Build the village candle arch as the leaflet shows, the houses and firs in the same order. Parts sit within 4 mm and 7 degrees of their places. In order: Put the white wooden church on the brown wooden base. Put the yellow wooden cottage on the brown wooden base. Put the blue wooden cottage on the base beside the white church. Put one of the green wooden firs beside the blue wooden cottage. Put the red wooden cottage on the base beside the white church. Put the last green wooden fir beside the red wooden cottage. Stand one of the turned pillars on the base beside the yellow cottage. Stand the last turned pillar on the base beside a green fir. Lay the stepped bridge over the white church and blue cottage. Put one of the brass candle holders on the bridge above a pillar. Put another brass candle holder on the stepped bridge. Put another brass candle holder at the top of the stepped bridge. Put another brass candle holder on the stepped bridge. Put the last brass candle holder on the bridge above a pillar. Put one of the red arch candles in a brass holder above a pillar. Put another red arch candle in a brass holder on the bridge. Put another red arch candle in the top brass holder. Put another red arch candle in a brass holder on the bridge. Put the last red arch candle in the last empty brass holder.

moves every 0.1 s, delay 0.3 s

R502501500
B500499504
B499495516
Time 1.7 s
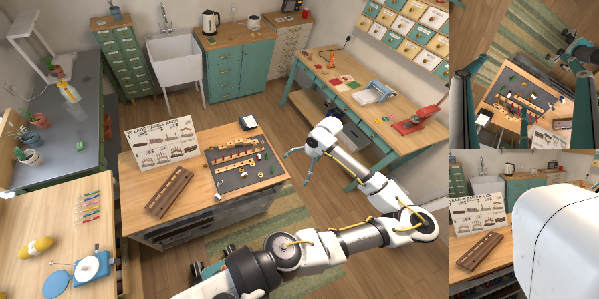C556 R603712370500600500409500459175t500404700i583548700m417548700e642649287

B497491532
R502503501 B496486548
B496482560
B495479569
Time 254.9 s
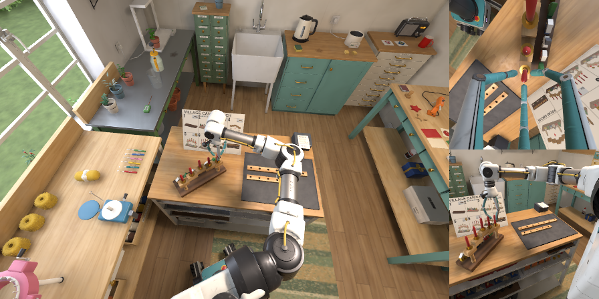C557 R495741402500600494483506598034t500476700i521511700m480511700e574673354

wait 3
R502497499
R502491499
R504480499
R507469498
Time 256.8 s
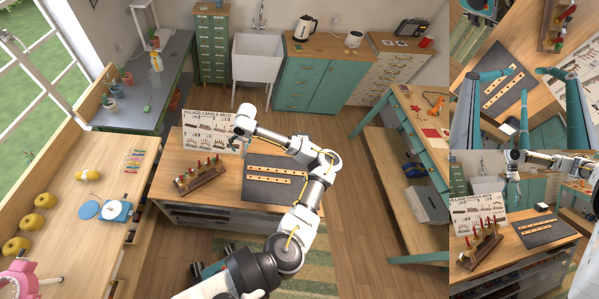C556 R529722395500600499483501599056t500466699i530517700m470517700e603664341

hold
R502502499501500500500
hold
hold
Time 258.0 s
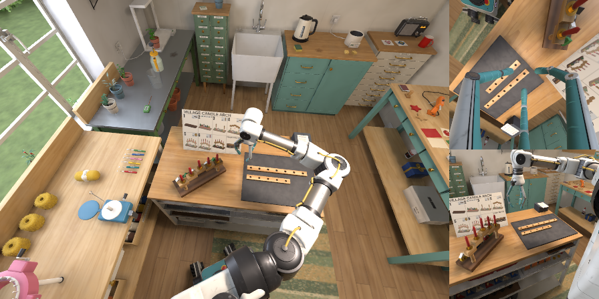C556 R534726394500600500483500599056t500466699i530517700m470517700e609665337

hold
hold
hold
hold
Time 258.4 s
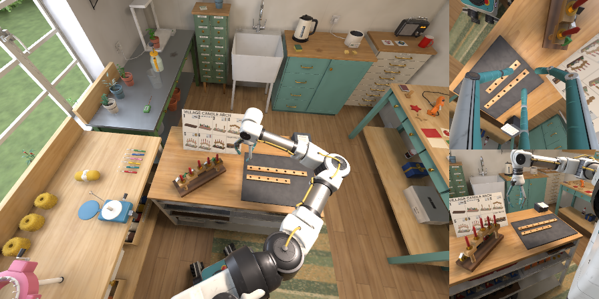C556 R534726394500600500483500599056t500466699i530517700m470517700e609665337

done
